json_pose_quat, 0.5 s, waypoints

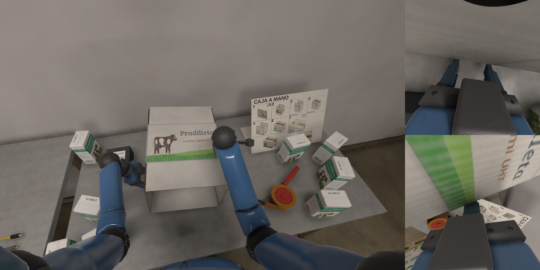R 552 -100 214, 40 -15 -90, 91 20 37, 0. L 498 261 38, 7 -47 -88, -99 -13 0, 60. Base. Head 0 52. Camera 104 0 881, 62 0 -78, 0 -100 0
{"right": {"position": [0.552, -0.100, 0.214], "rotation": [0.208, 0.627, 0.748, 0.072], "gripper": 0.000}, "left": {"position": [0.498, 0.261, 0.038], "rotation": [0.160, 0.730, -0.638, 0.185], "gripper": 0.060}, "base": [0.000, 0.000, 0.000], "head": [0.001, 0.900]}

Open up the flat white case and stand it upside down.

{"right": {"position": [0.539, 0.013, 0.195], "rotation": [0.268, 0.604, 0.749, 0.051]}, "left": {"position": [0.495, 0.294, 0.066], "rotation": [0.288, 0.676, -0.594, 0.328]}}
